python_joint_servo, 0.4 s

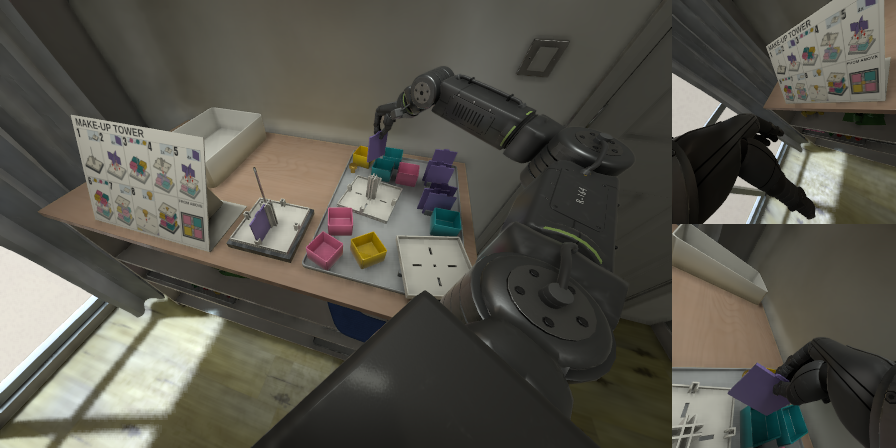R joints 92 86 -85 86 84 -50 8, 538 -545 196, 16 -1 -99, 98 -11 16, 0, tips 12 35 104, 20 44 106, 6 46 105, -8 35 48, -18 34 44. L joints -25 127 30 118 88 -50 57, 503 263 248, 0 0 -100, -100 0 0, 81, tips 13 10 103, 18 -89 104, 3 -90 105, -11 -90 102, -24 -88 86. Torso joints 700. Base. Head -38 49. Camera 114 -49 527, 52 -40 -76, -61 -79 0
right.servo_j([1.601, 1.499, -1.489, 1.494, 1.474, -0.876, 0.141])
right.gripper.move(0.000)
right.move_thumb(0.012, 0.035, 0.104)
right.move_index(0.020, 0.044, 0.106)
right.move_middle(0.006, 0.046, 0.105)
right.move_ring(-0.008, 0.035, 0.048)
right.move_little(-0.018, 0.034, 0.044)
left.servo_j([-0.432, 2.213, 0.522, 2.065, 1.541, -0.877, 0.991])
left.gripper.move(0.081)
left.move_thumb(0.013, 0.010, 0.103)
left.move_index(0.018, -0.089, 0.104)
left.move_middle(0.003, -0.090, 0.105)
left.move_ring(-0.011, -0.090, 0.102)
left.move_little(-0.024, -0.088, 0.086)
torso.move(0.700)
base.move(0.000, 0.000, 0.000)
head.move(-0.662, 0.854)

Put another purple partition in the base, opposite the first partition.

right.servo_j([1.709, 1.401, -1.599, 1.643, 1.575, -0.878, 0.083])
right.move_thumb(0.020, 0.077, 0.072)
right.move_index(0.013, 0.020, 0.091)
right.move_middle(0.003, 0.023, 0.090)
right.move_ring(-0.008, 0.034, 0.048)
left.servo_j([-0.431, 2.213, 0.521, 2.065, 1.542, -0.876, 0.990])
head.move(-0.660, 0.853)
